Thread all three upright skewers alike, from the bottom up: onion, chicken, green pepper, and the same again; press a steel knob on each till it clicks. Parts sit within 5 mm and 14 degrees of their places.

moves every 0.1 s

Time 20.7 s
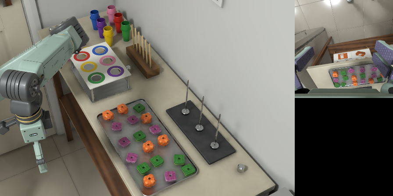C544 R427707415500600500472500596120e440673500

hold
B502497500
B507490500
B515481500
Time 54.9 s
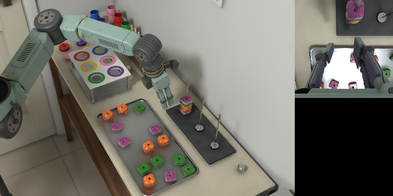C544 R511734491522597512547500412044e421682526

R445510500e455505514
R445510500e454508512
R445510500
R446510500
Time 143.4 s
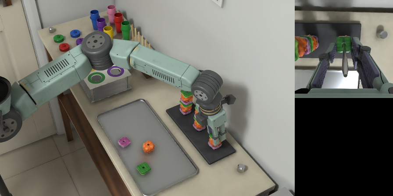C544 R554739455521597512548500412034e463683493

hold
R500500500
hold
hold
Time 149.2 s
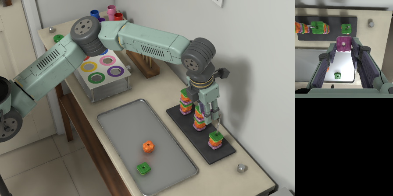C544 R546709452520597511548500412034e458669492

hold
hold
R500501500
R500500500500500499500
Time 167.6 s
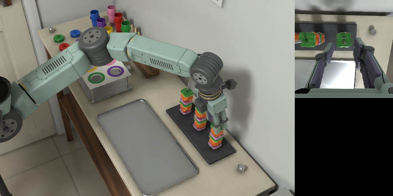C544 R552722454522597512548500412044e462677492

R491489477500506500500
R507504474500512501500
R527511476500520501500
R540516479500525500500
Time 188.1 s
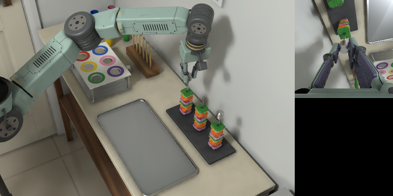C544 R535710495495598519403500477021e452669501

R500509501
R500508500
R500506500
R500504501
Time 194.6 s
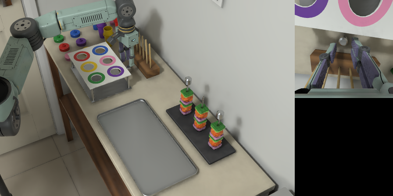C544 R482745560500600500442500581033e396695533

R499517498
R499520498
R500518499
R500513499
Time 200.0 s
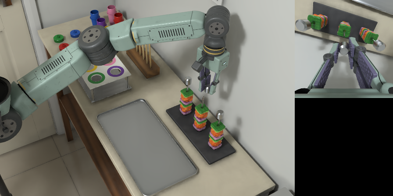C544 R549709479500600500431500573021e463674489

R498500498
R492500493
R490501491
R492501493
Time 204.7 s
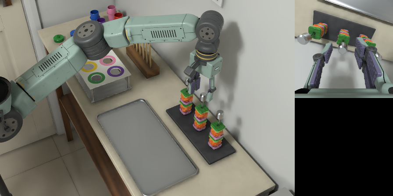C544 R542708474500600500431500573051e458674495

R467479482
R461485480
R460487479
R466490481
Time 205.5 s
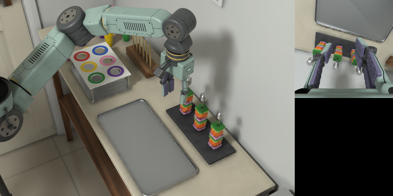C544 R521700462500600500431500573051e446667505

hold
hold
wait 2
R501501500
hold
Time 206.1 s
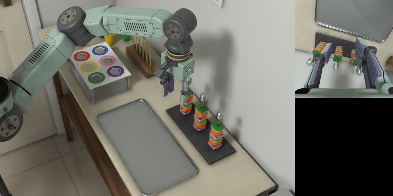C544 R521701462500600500431500573051e446667504

hold
hold
hold
hold
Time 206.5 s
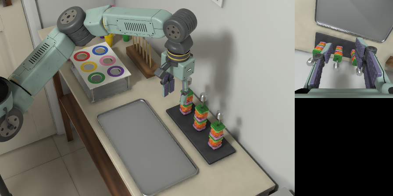C544 R521701462500600500431500573051e446667504

hold
hold
hold
hold
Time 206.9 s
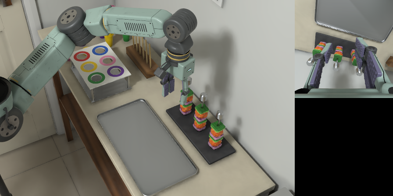C544 R521701462500600500431500573051e446667504

done
